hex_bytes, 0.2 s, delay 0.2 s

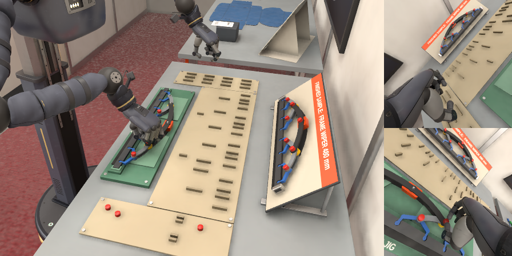R -123 625 797, -5 100 -4, 97 4 -24, 2, tips 18 34 107, 18 57 108, 7 45 63, -10 43 56, -22 42 51. L 63 534 1201, 0 100 0, -86 0 51, 25, tips 16 -20 107, 16 -75 108, 7 -44 74, -10 -40 65, -21 -39 59. Camera 658, 1 58 81, 100 -2 0

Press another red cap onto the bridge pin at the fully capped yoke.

80F808835800800800FFF800800800800800800800800800800800800800800800800800800800800800BC8800800800800800800800800800800800800800800800
